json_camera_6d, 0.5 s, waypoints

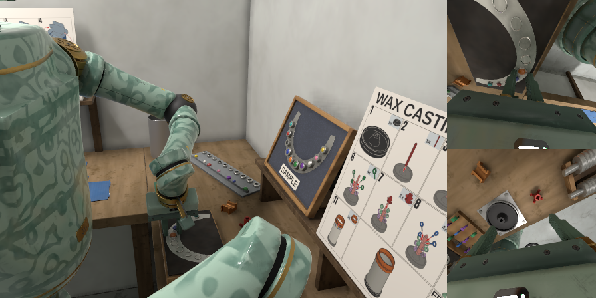R 32 299 402, -1 92 39, -6 39 -92, 110. L -124 194 867, -9 74 67, -97 9 -23, 21. Base. Camera 1394, 1 -92 -39
{"right": {"position": [0.032, 0.299, 0.402], "rotation": [0.998, 0.032, -0.054, -0.062, 0.390, -0.919], "gripper": 0.110}, "left": {"position": [-0.124, 0.194, 0.867], "rotation": [0.226, 0.667, -0.710, -0.970, 0.086, -0.228], "gripper": 0.021}, "base": [0.000, 0.000, 0.000]}

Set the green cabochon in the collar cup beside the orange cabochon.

{"right": {"position": [0.032, 0.299, 0.402], "rotation": [0.998, 0.031, -0.054, -0.062, 0.390, -0.919], "gripper": 0.110}, "left": {"position": [-0.101, 0.166, 0.890], "rotation": [0.281, 0.618, -0.735, -0.955, 0.108, -0.275], "gripper": 0.025}, "base": [0.000, 0.000, 0.000]}
